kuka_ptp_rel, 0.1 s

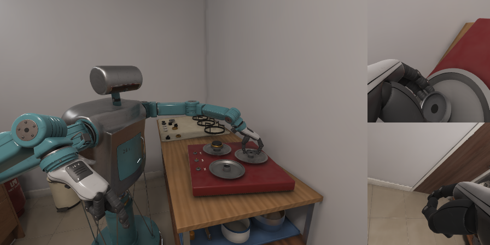R joints 124 102 -81 130 -97 85 -144, 403 -440 233, 0 0 -100, 99 -17 0, 0, tips 32 78 95, 29 110 121, 5 40 64. L joints 101 29 -90 61 62 -62 50, 738 244 97, 0 0 -100, -98 -19 0, 51, tips 14 -13 125, 22 -79 126, 4 -79 126. Torso joints 195. Base. Camera 685 -654 529, -32 90 -29, 94 32 -5

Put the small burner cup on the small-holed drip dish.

L: PTP_REL {A1 1.16, A2 1.03, A3 0.45, A4 1.87, A5 0.08, A6 -1.98, A7 0.81}
L: GRIP(61.4)
